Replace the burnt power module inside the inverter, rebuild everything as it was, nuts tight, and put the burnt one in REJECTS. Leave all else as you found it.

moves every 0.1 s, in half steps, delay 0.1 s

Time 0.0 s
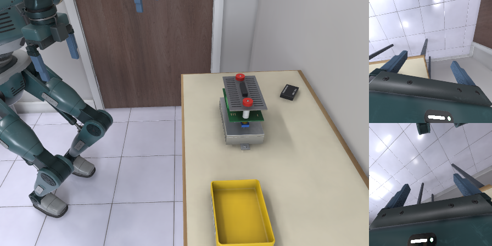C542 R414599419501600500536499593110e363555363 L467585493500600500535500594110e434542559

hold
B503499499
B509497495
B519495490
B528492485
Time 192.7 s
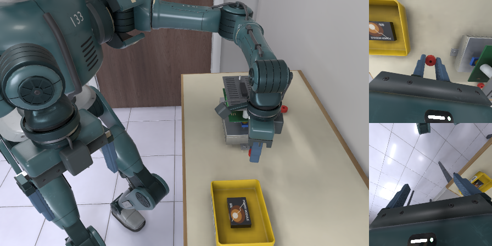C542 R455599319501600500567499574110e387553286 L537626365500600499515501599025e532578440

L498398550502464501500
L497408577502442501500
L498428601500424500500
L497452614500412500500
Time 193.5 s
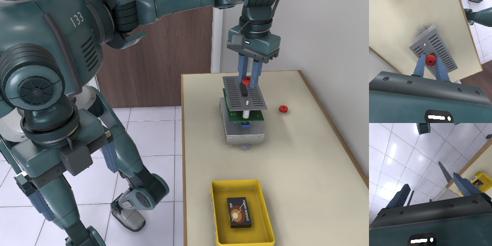C542 R455599319501600500567499574110e387553286 L536603406501600500419501559025e525570477

L497524596499426502500
L497526567500448500500
L501518534503472500500
L501506511
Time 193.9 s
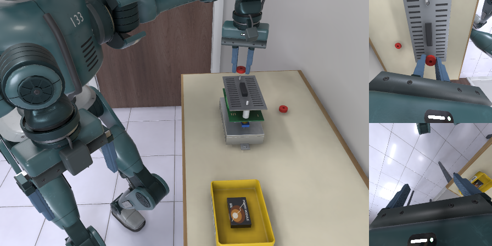C542 R455599319501600500567499574110e387553286 L535608421500600500402500522025e516571492

hold
hold
L500506500
L500516500
L500526500
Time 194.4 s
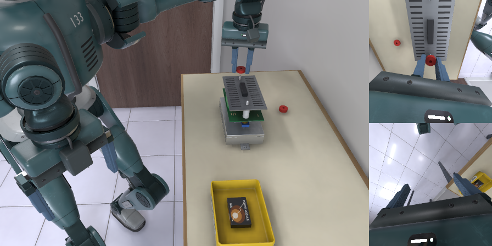C542 R455599319501600500567499574110e387553286 L535609421500600501402500522025e516571492

L501528498
L500518500
hold
hold
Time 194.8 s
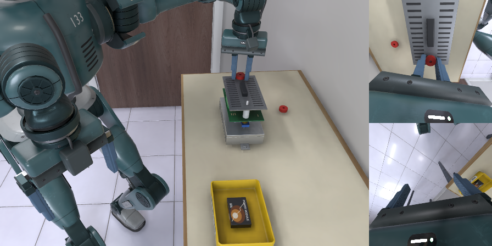C542 R455599319501600500567499574110e387553286 L535613421500600500402500522025e516572492

L498500499500544500500
L498500499500588500500
L498502499500606500500e499496502
L498502499500608500500
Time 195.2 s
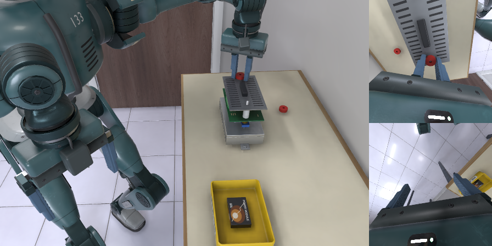C542 R455599319501600500567499574110e387552286 L535613421500600500419500558025e516571492

L498502499500608500500
L498502499500606500500
L498502499500608500500
L498502499500608500500
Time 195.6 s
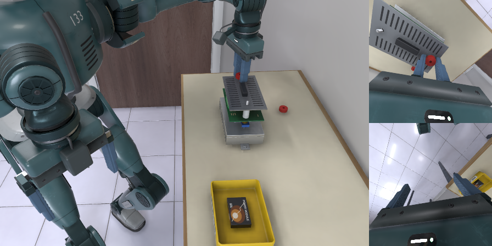C542 R455599319501600500567499574110e387552286 L536613421500600500483500599025e516571492

L498502499500608500500
L498502499500608500500
L499502502500606500500
L499502502500608500500
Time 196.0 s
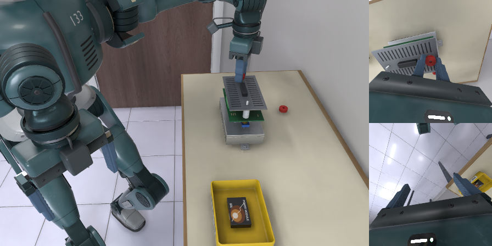C542 R455599319501600500567499574110e387552286 L535613421500600500558500581025e516572492

L499502502500608500500
Re502500501 L499502502500606500500e499494502
L499502502500606500500
L499502502501608498500
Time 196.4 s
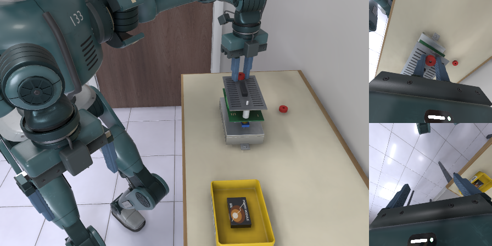C542 R455599319501600500567499574110e387552286 L535613421500600500598500517025e516571493

L499502502501606498500
L500502500500606500500
L500502500500606500500
L500502500501606498500
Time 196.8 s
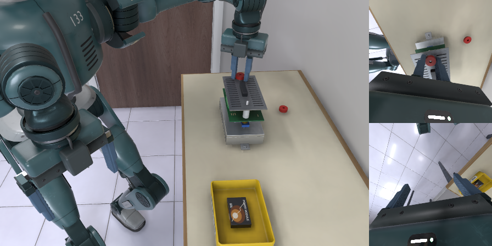C542 R455599319501600500567499574110e387552286 L535613421500600500582500443025e516571492

L500502500501608498500
L500502500498608499500
L500502500498606499500
L500502500500606500500
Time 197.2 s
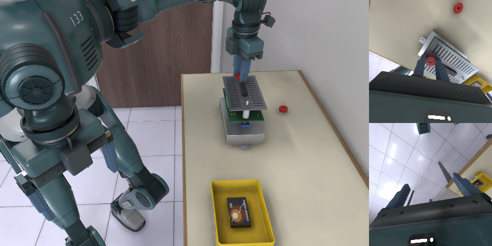C542 R455599319501600500567499574110e387552286 L535613421500600500518500402025e516572493

L500502500500608500500
L500502500500608500500
Re500502500 L500502500500606500500e499494502
L500502500498598499500
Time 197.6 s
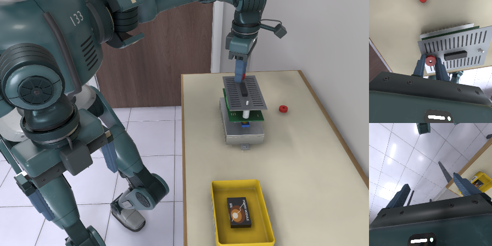C542 R455599319501600500567499574110e387552286 L535613421500600500443500418025e516571493

L501502498498562499500
L500502500500524500500
hold
L500502500500500500500
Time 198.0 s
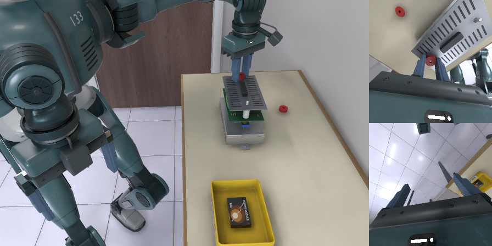C542 R455599319501600500567499574110e387553286 L535613421500600500417500445025e516571493

L500502500500492500510
L500502500500456500507
L498502499500416500500
L498500499500396500500
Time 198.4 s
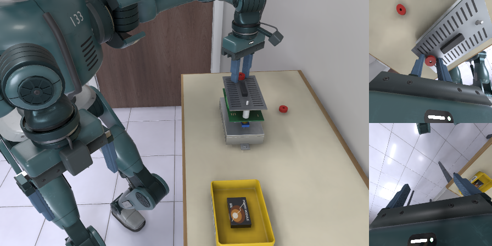C542 R455599319501600500567499574110e387553286 L535614421500600500430500428032e516571493

L500500500500394500500
L500500500500394500500
L500500500500392500500
L501498498500394500500
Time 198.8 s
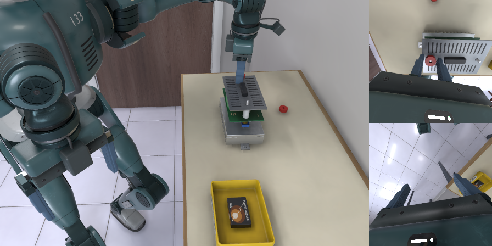C542 R455599319501600500567499574110e387553286 L535614421500600500501500400032e516571493

L501498498500394500500
L500500500499394502500
L499500502499392502500
L500500500500392500500
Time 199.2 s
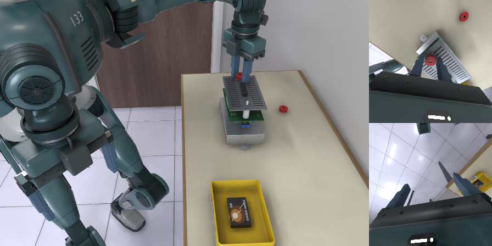C542 R455599319501600500567499574110e387553286 L535614421500600500571500430032e516572493

L500500500500394500500
L500500500500394500500e500494500
L500500500499392502500
L500500500499392502500
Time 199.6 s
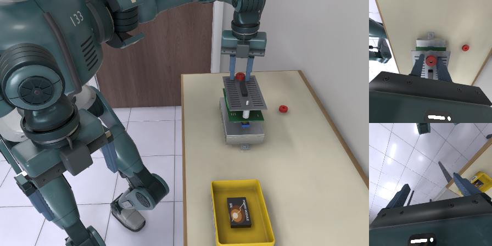C542 R455599319501600500567499574110e387552286 L535613421501600500600499501032e516571493

L500500500499394502500
L500498500500394500500
L500500500502394501500
L500500500502394501500
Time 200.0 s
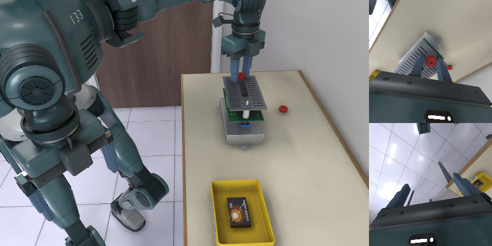C542 R455599319501600500567499574110e387552286 L535613421501600500570500572032e516571492

L500500500499394502500
L500500500498394499500
L500500500500394500500
L500500500500394500500
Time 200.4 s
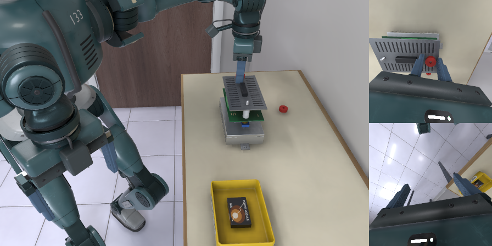C542 R455599319501600500567499574110e387552286 L535613421501600500499500600032e516572492

L500500500499392502500
L500500500499392502500
Re499500502 L500498500500392500500e499492502
L500498500500394500500
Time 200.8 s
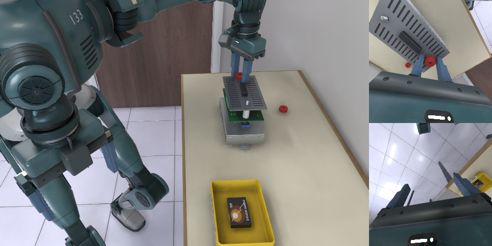C542 R455599319501600500567499574110e387552286 L535613421500600500428500570032e516571492

L500498500500400500500
L500500500500436500500
L500500500500476500500
hold
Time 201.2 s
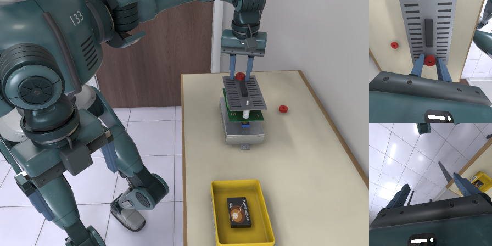C542 R455599319501600500567499574110e387552286 L535613421500600500402500520032e516571493

hold
L500500500500510500468
L500500500500524500500
L500500500500558500500
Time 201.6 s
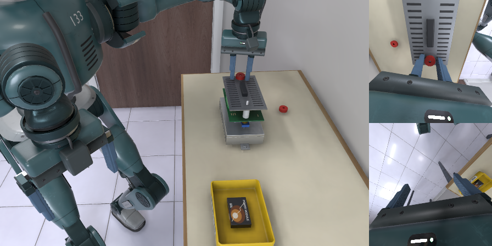C542 R455599319501600500567499574110e387552286 L535613421500600500403500524025e516571493

L497500500500592500500
L497500500500612500500
L497500500500614500500
L498500499500614500500
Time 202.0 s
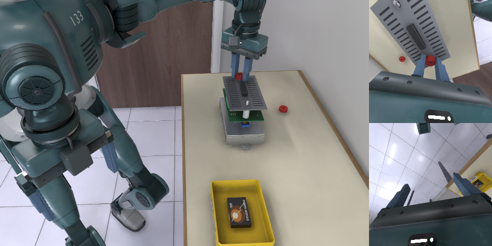C542 R455599319501600500567499574110e387552286 L535613421500600500439500579024e516571493

L498500499500614500500
L498500499500616500500
L498500499501616498500
L498500499501614498500
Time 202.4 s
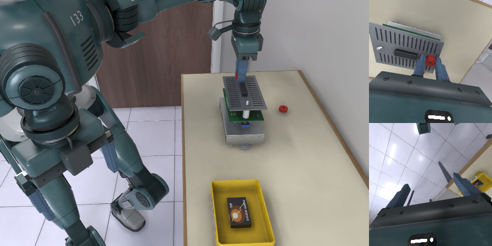C542 R455599319501600500567499574110e387552286 L535613421500600500517500599024e516571492

L498502499500614500500
L498502499500616500500
L498502499500614500500
Re502500501 L498502499500614500500e500494500
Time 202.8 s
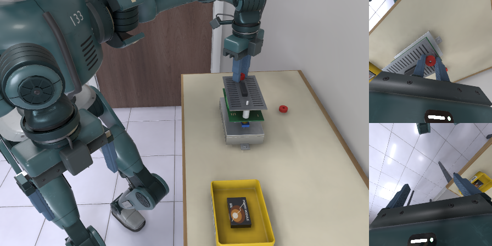C542 R455599319501600500567499574110e387552286 L535613421500600500584500554024e516572493

L498500499500616500500
L498500499500616500500
L498502499501614498500
L498502499500614497500
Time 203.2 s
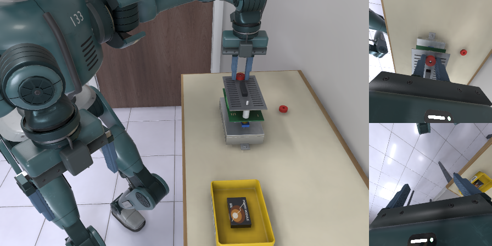C542 R455599319501600500567499574110e387552286 L535613421500600500596500473024e516571492

L497502497498614499500
L497502497500616500500
L497502497500616500500
L497502497500614500500
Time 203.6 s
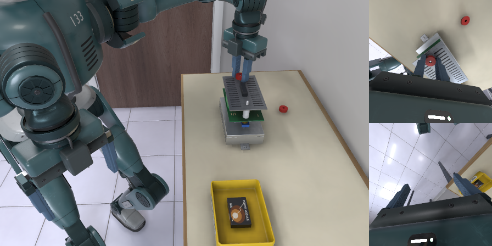C542 R455599319501600500567499574110e387552286 L535613421500600500545500411024e516571492

L496502499500614500500
L497502500500614500500
L497502500500616500500
L497502500500614500500
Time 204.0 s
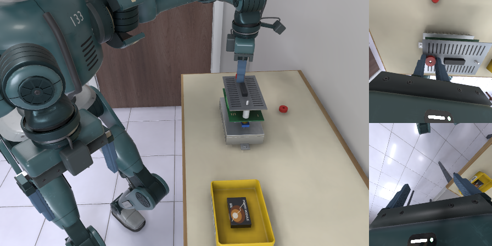C542 R455599319501600500567499574110e387552286 L535613421500600500464500407024e516572492

L497502500500608500500
L497502500500568500500e499494502
hold
L497502500500504500500
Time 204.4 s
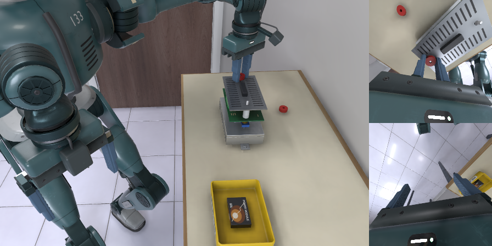C542 R455599319501600500567499574110e387551286 L535613421500600500417500444024e516571493

hold
L500500500
hold
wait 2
L497500500500456500510
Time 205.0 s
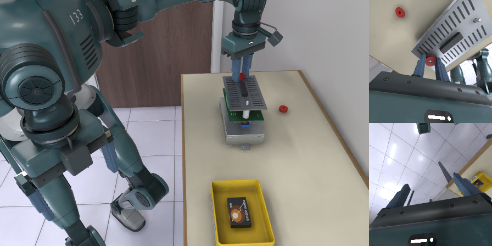C542 R455599319501600500567499574110e387551286 L535613421500600500417500445024e516571493

L497500500500414500508
L499500502499394502500
L500502500499394502500
L500502500500392500500
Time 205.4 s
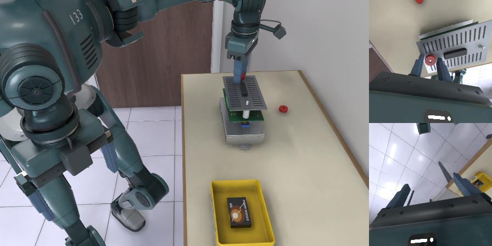C542 R455599319501600500567499574110e387551286 L535613421500600500472500404032e515571493

L501500498500392500500
L500498500500394500500
L500500500500394503500
L500500500500394503500
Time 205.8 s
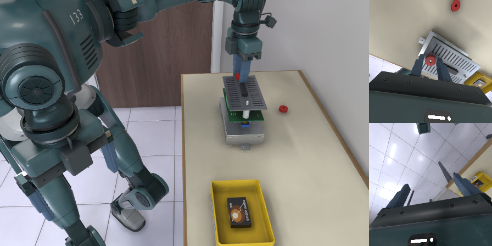C542 R455599319501600500567499574110e387551286 L535613421500600500547500412032e516572493

L500500500500392500500
L500500500500392500500
L500500500500392500500
L500500500500394500500
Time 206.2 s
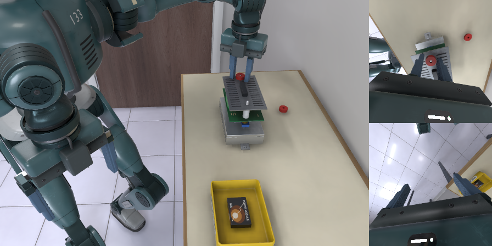C542 R455599319501600500567499574110e387551286 L535613421500600500596500472032e516572493

L500500500500394500500
L500500500499392502500e500494503
L500500500499392502500
L500500500500394500500
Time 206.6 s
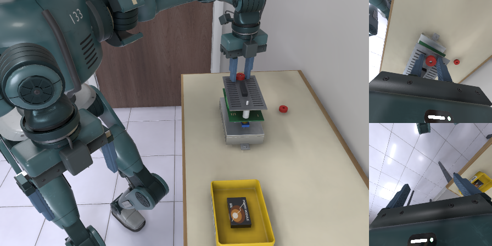C542 R455599319501600500567499574110e387551286 L535613421500600500588500548032e516571493

L500502500500394500500
L500500500500394500500
L500498500499394502500
L500500500499394502500
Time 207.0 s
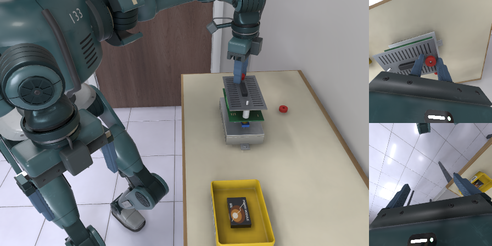C542 R455599319501600500567499574110e387551286 L535613421500600500537500593032e516571493

L500500500500394500500
L500500500500392500500
L500500500500392500500
L500500500499394502500
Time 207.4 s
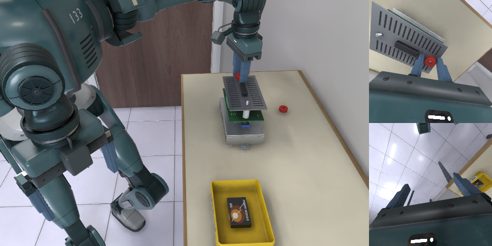C542 R455599319501600500567499574110e387551286 L535613421500600500452500588032e516572493

L500500500499394502500
L500500500500394500500
L500500500500400500500
Re499500502 L500500500500438500500e499492502
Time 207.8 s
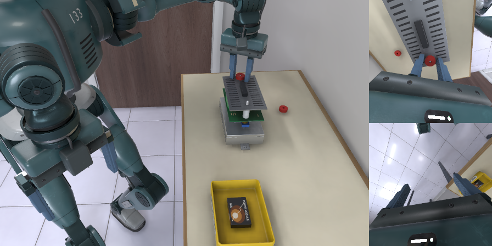C542 R455599319501600500567499574110e387551286 L535613421500600500405500530032e516572492

L500500500500476500500
hold
hold
L500500500500500500500
L500500500
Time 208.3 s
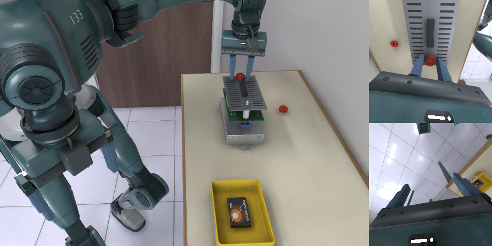C542 R455599319501600500567499574110e387551286 L535613421500600500402500520032e516571493

L500500500500504500468
L500500500500512500500
L500500500500538500500
L497500500500578500500
L497500500500604500500
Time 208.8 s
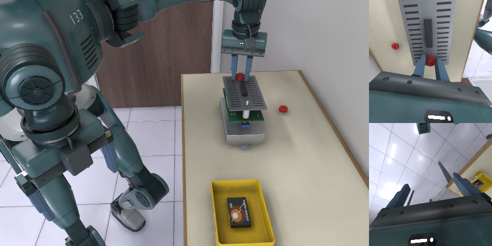C542 R455599319501600500567499574110e387551286 L535613421500600500408500539024e516571493

L497500500500612500500
L498500499500614500500
L500500500500614500500
L500500500501616498500
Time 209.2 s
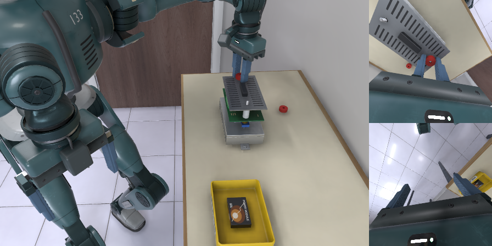C542 R455599319501600500567499574110e387551286 L535613421500600500465500594024e516571493

L498500499501616498500
L498500499500614500500
L498500499500612500500
L500500500500612500500
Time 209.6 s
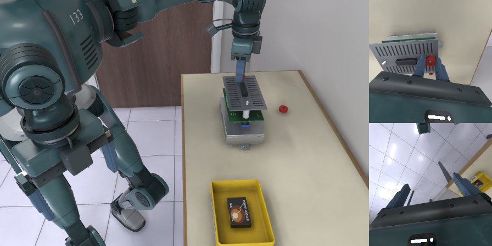C542 R455599319501600500567499574110e387551286 L535613421500600500547500588023e516571493

L498502499500614500500
L498502499500614500500
L498500499500614500500
L498500499500614500500
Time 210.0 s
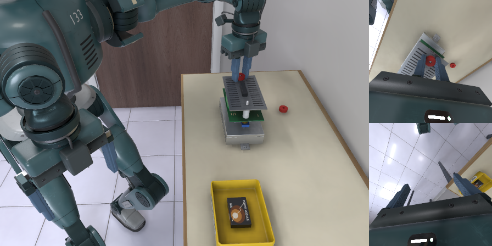C542 R455599319501600500567499574110e387551286 L535613422500600500597500525023e516572493

L498500499500614500500e502496501
L497500497500614500500
L497502497501614498500
L497502497501614498500
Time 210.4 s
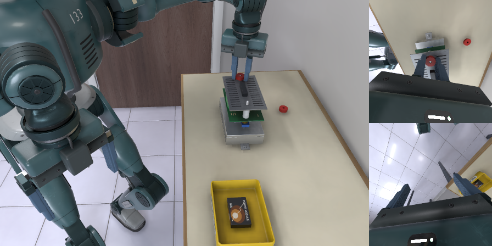C542 R455599319501600500567499574110e387551286 L535613422500600500584500445023e516571493

L497502497500614500500
L497502497500614500500
L496502499500614500500
L496502499500614500500
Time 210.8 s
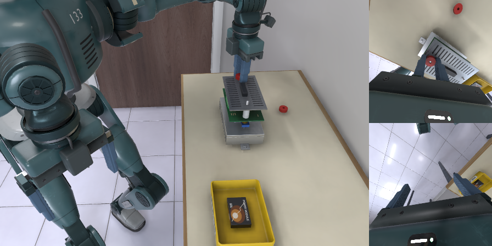C542 R455599319501600500567499574110e387551286 L536613421501600500515500401023e516572492

L496502499500612500500
L496502499500616500500
L496502499502616501500
Re502500501 L497502500502590501500e499494502
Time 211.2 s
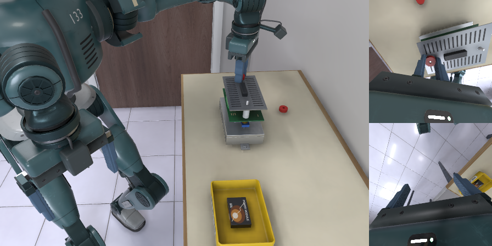C542 R455599319501600500567499574110e387551286 L536613421501600500437500422023e516572492

L497502500502544501500
hold
hold
L497502500500458500510
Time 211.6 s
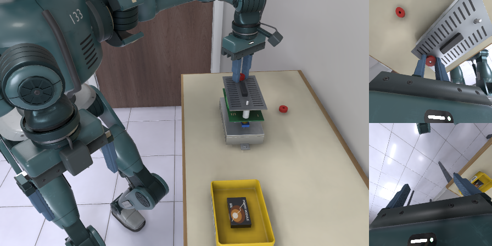C542 R455599319501600500567499574110e387551286 L535614421501600500417500444023e516571493

L497502500500414500509
L499500502500394503500
L500500500500392503500
L500500500500392500500
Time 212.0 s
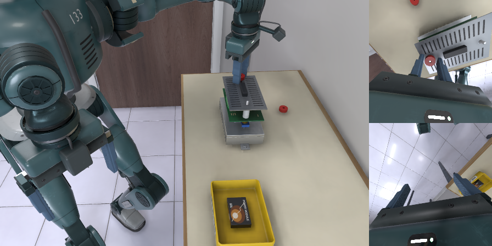C542 R455599319501600500567499574110e387551286 L535614421500600500463500407032e516571493

L500500500500394500500
L500500500500392500500
L500500500500392500500
L500500500500394500500
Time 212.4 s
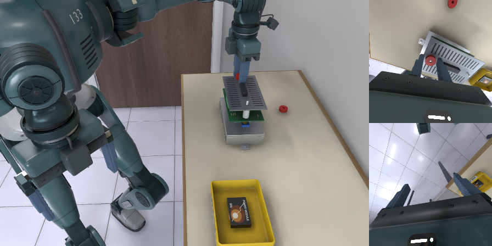C542 R455599319501600500567499574110e387551286 L535614421500600500540500408032e516572493

L500500500499394502500
L500500500499392502500
L500500500500392500500
L500500500502394501500
